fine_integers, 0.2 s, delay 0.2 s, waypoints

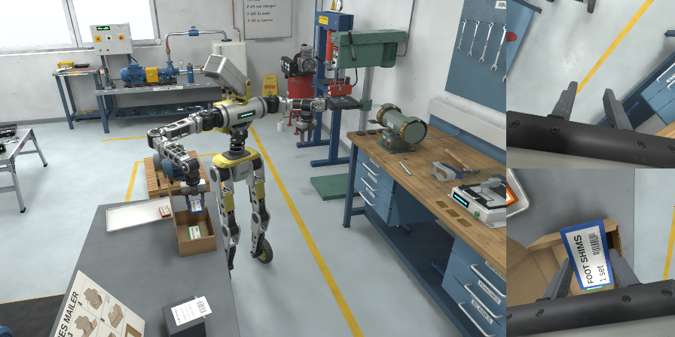R 382 -478 116, 0 1 -100, 36 93 0, 55. L 330 245 227, 0 0 -100, 1 100 0, 40. Base. Camera 1679 -1029 1007, -74 50 -46, 57 82 -3
38221,-47760,11633,-5721,-30831,-91,5455,33014,24496,22674,80,31406,1,4045,0,0,0

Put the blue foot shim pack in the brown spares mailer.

45207,-52923,11733,-5384,-30938,-17,4668,33035,24432,22639,30,31326,8,4045,1,2,1
